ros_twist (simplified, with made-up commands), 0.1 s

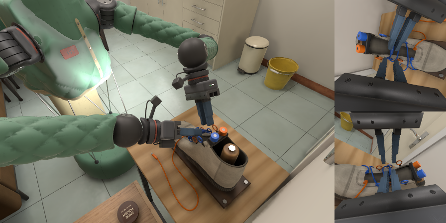R 781 -82 135, 67 67 -32, 58 -20 79, 8. L 791 -33 145, 52 -41 -75, -72 26 -65, 19. Camera 905 -392 582, -40 55 -73, 83 56 -4

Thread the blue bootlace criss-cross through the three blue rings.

right_twist: {linear: {x: -0.025, y: -0.013, z: 0.015}, angular: {x: -0.10, y: -0.28, z: 0.00}}
right_gripper: {position: 0.000}
left_twist: {linear: {x: -0.026, y: -0.059, z: -0.001}, angular: {x: 0.31, y: 0.12, z: 0.20}}
left_gripper: {position: 0.019}
